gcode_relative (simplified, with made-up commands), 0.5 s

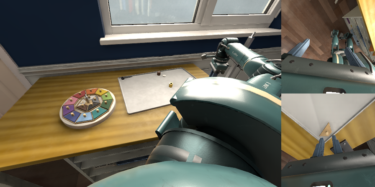R 88 -783 79, 1 0 -100, 40 -92 0, 25. L 277 312 423, 0 0 -100, 0 -100 0, 110. Base. Head -52 40. Camera 82 -67 447, 47 -60 -64, -79 -61 0

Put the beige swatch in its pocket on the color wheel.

T1 G91 G1 X3.7 Y3.9 Z-44.3
